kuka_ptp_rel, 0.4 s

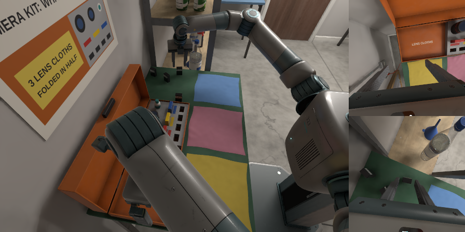R joints 121 50 -118 79 -85 93 -80, 672 -503 879, 6 -25 -97, -97 -25 0, 54. L joints 130 37 -110 81 -60 101 -139, 622 282 1019, 0 0 -100, 0 -100 0, 128. Torso joints 462. Base. Camera 535 423 1503, 12 -64 -76, -99 -16 -2

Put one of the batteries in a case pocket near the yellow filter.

R: PTP_REL {A1 -2.00, A2 0.69, A3 -0.11, A4 0.72, A5 -1.13, A6 -1.93, A7 0.58}
